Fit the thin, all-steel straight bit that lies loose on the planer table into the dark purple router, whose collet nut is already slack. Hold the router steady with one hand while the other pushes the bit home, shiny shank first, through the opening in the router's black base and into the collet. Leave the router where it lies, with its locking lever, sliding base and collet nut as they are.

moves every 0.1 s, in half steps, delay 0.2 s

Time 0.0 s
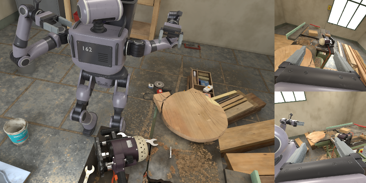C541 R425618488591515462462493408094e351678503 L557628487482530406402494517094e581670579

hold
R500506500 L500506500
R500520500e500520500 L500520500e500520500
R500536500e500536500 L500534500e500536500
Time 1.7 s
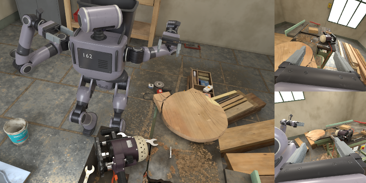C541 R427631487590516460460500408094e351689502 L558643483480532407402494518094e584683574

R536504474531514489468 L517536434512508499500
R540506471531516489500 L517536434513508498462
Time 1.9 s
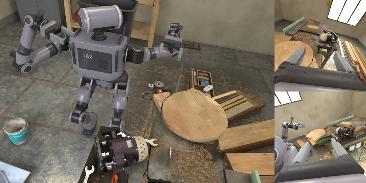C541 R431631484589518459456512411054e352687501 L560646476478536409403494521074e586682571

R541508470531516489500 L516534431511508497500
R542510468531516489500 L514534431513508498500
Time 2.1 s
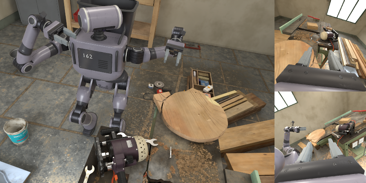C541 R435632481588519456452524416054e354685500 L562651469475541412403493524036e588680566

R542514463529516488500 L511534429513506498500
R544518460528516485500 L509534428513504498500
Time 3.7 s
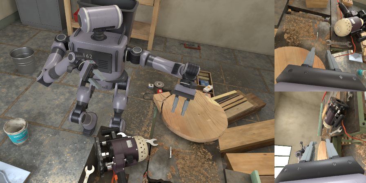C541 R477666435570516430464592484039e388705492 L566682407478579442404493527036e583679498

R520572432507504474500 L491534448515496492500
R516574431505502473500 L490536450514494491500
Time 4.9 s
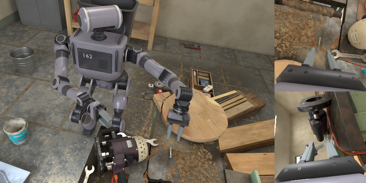C541 R488695405570500428500600499039e404716497 L561698387492591460402500520036e561675476

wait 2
R515502485500496500500 L500518496
R528502469500492500500e500430466 L501534489
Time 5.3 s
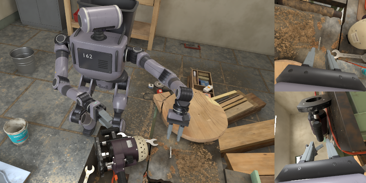C541 R488695405570500428500600499039e404716497 L561698387492591460402500520036e562675476

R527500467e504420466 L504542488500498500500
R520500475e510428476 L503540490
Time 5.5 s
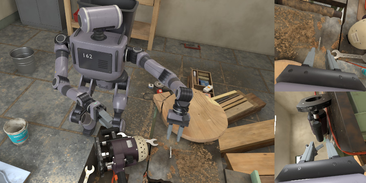C541 R491695403571499430500600499039e404708493 L561700387492591460402500520036e561676476

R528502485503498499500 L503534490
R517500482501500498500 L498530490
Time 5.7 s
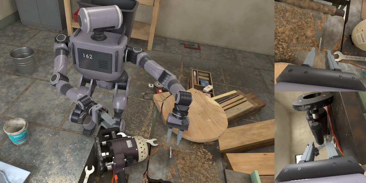C541 R493695400572499431500600499039e405700490 L562705386492591460402500519036e561678476

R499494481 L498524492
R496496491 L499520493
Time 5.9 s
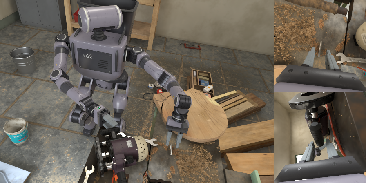C541 R497695398573500431500600500039e408692489 L562709385492591460402500519036e561679475

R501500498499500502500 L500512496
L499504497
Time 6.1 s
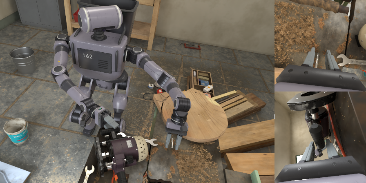C541 R496695396572499431501600499039e409688488 L562711384492591460402500519036e560680475

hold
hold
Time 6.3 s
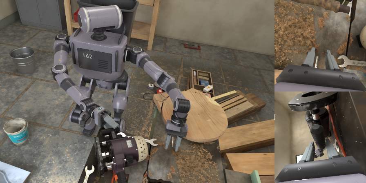C541 R496695397572499431500600499039e409689488 L562711384492591460402500519035e560680475

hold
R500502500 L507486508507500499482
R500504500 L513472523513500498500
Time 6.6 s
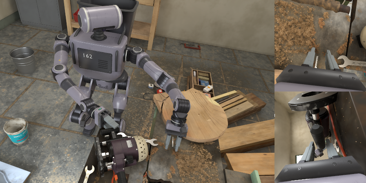C541 R496695397572499431500600499039e409689488 L562711383492591460402500519035e560680475

R498504499 L513476536520500497500
L514494546528500494500
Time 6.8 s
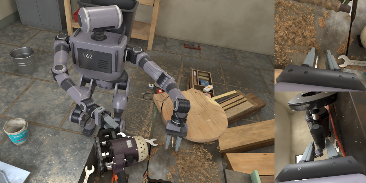C541 R496695396572499431500600499039e409689488 L563709385493593463402500519036e559677474

R500502500 L510504550533500493500
L510506550533500493500
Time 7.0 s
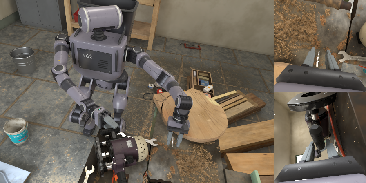C541 R496696396572499431500600499039e409689488 L564707389494596471402500519018e557675473

L511508549532500494500
L509512543528500494500
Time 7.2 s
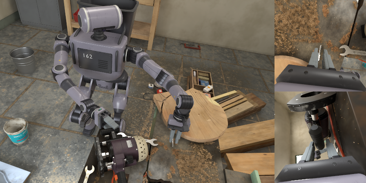C541 R496696397572499431500600499039e409689488 L565708395497599483402500519017e555673472

L504518527518500496500
L502524510
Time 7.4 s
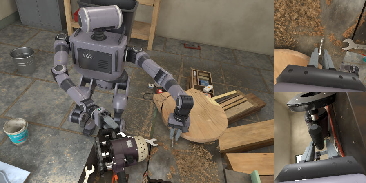C541 R496696396572499431500600499039e409689488 L566709400499600495402500518017e553671471

L500518500
hold
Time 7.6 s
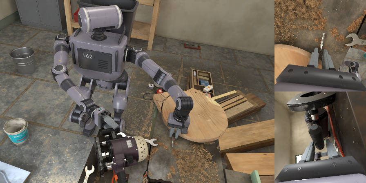C541 R496696397572499431500600499039e409689488 L567711402500600500402500519017e553673471

R500500500
hold
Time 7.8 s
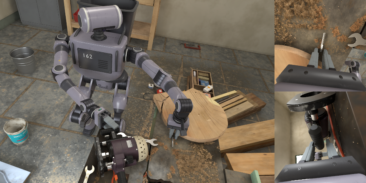C541 R496696397572499431500600499039e409689488 L567713402500600500402500519018e553673471

hold
R500500500500500500461 L500502500500500500482
hold
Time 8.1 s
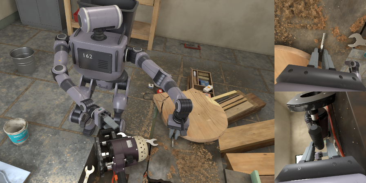C541 R496696396572499431500600499039e409689488 L567713402500600500402500519017e553673471

hold
hold
hold
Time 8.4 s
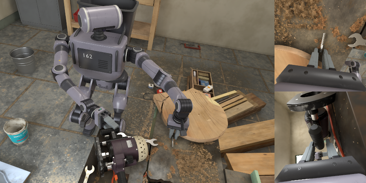C541 R496696397572499431500600499039e409689488 L567713402500600500402500519006e553673471

hold
L500500500
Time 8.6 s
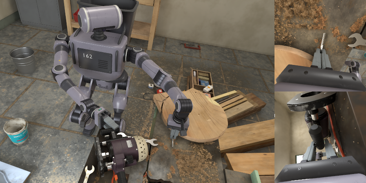C541 R496695397572498431501600499029e409689488 L567713402500600500402500519006e553673471

L496490500
L488476501
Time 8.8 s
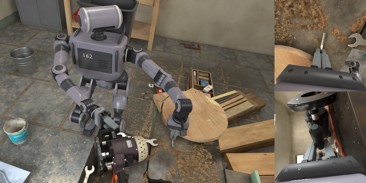C541 R496695397572498431501600499029e409689488 L567713402500600500402500519006e554673471

L479460500500492500500
L474452498499482502500
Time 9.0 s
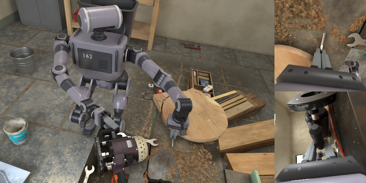C541 R496695397572498431501600499029e409689489 L566710402500600500402500519006e553672471

L473462486495480502500
L473476474489482503500
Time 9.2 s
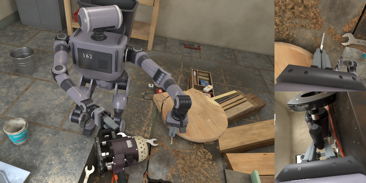C541 R496695397572498431501600499029e409689489 L563705402500600500401500512006e551669471

L464478465487478507500
L458472464485472510500
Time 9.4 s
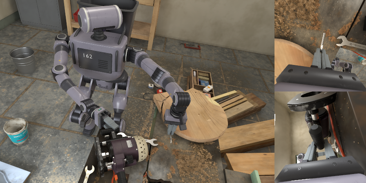C541 R496695397572498431501600499029e409689489 L560702399499600496400499505006e549667470

L452470470487470511500
L454470476489468512500
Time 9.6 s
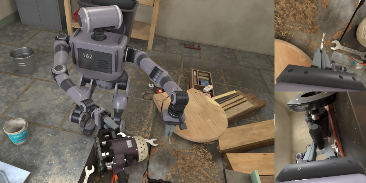C541 R496695397572498431501600499029e409689489 L555699395496599490400495494006e545665469

L451470477491468513500
L453470477491468513500
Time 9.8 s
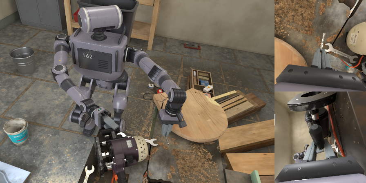C541 R496695397572498431501600499029e409689488 L550696393493599485402490483006e544664469

L454470480491468513500
L454468480491468513500
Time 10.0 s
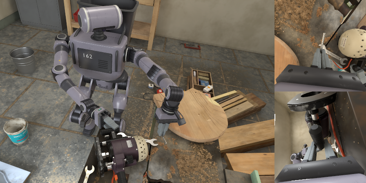C541 R496695397572498431501600499029e409689489 L545692390490598480406485471006e542663468

L454468480493468514500
L451466481493466514500
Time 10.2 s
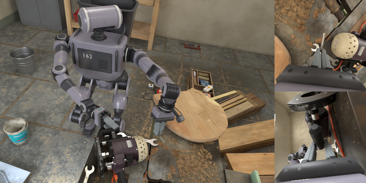C541 R496695397572498431501600499029e409689488 L540689388488596475411479460006e542663468

L452466484491466513500
L454468485492468511500
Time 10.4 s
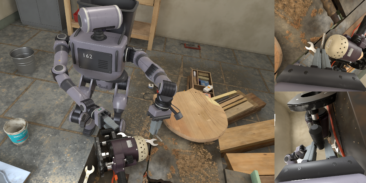C541 R496695397572498431501600499029e409689489 L534685386487595471418473450006e540662468

L454470485491468513500
L449472485491468513500
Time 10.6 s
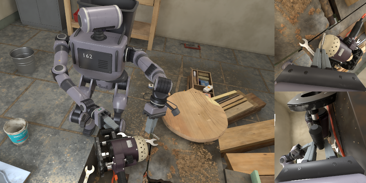C541 R496695397572498431501600499029e409689489 L529682384486593466426468441006e539661468

L447474488493468514500
L445472489493468514500
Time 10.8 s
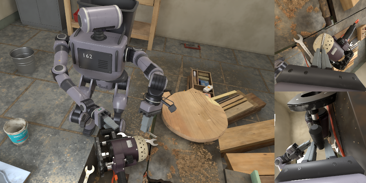C541 R496695397572498431501600499029e409689488 L523678382486591461436462434006e538662467

L446476492493468514500
L443482492493468517500
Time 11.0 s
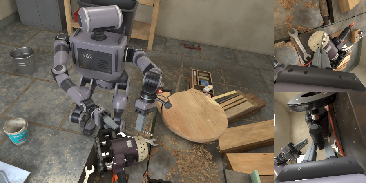C541 R496695397572498431501600499029e409689489 L517675381487589456447456428006e536661467

L440490493493468517500
L438496494493468517500
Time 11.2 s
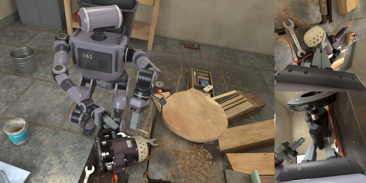C541 R496695397572498431501600499029e409689489 L511673380487587452459451423006e534662466

L438498494493468517500
L441500496493470517500
